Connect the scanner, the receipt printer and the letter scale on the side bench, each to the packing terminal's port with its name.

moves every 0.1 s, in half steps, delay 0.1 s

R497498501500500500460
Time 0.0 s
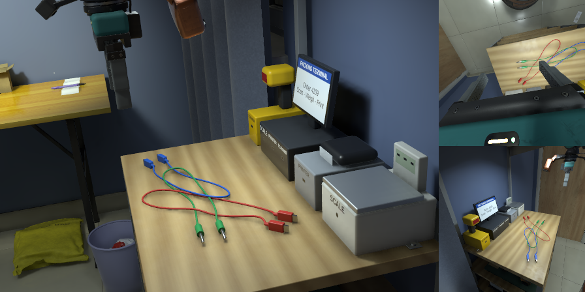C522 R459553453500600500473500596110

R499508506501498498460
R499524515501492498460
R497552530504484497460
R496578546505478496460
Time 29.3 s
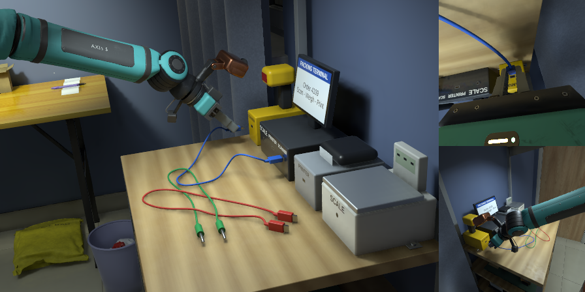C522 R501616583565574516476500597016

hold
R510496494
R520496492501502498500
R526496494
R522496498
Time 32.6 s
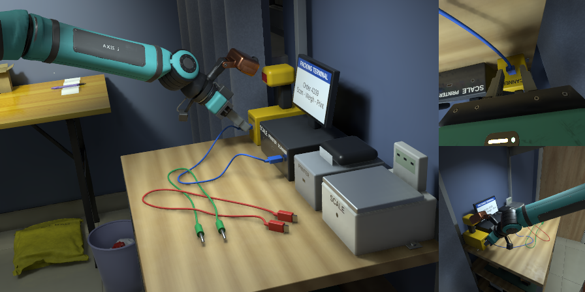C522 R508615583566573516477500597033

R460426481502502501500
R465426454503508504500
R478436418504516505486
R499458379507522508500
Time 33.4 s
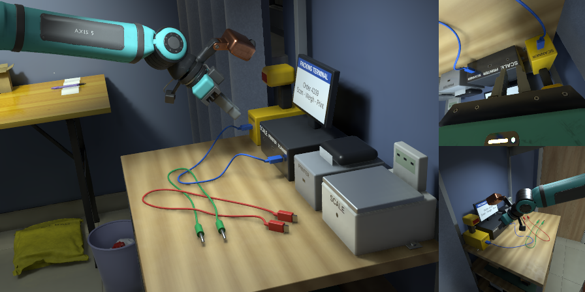C522 R505600554563577508496493600019

R525498339512534507500
R527500340511532506500
R527500340511532506500
R527502340511532506500
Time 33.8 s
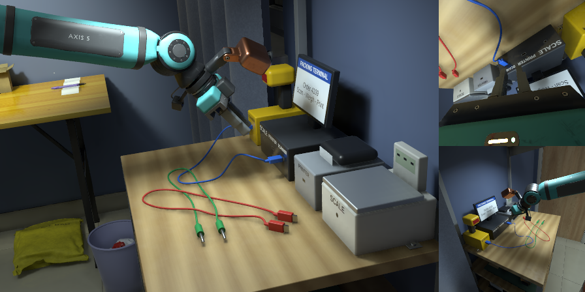C522 R510600526561579502516485598019

R527500340513534505500
R527500340512534504500
R526500341512532502500
R525508348512530502500
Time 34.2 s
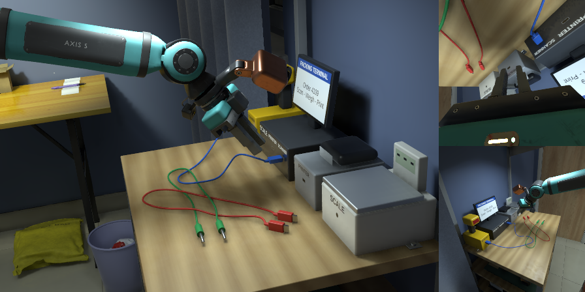C522 R515600499559581497535478591019

R523516358511528501500
R520540390508524502500
R513560430504516500500
R505570464
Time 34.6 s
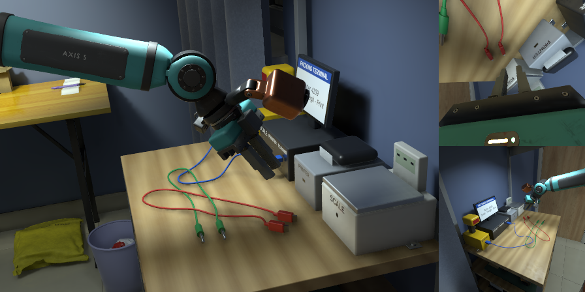C522 R519605476557582494549473583019

R500560487
R499538497
R499518502
hold
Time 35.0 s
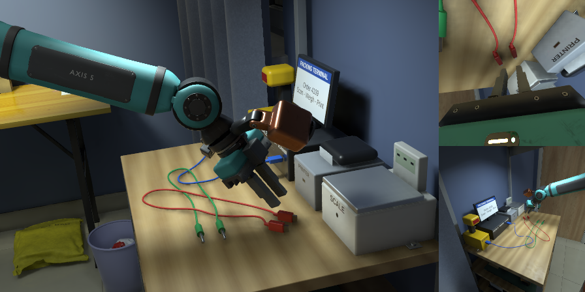C522 R520615473557582493550472582019

R497498501
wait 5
R498496504
hold
hold
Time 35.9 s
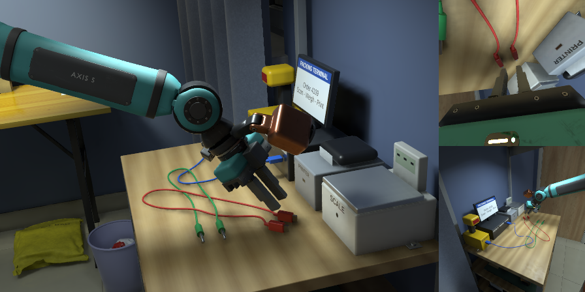C522 R520615473557582493550473582019

hold
R497516501500498500500
R496534503500496500500
R499538502500496500500
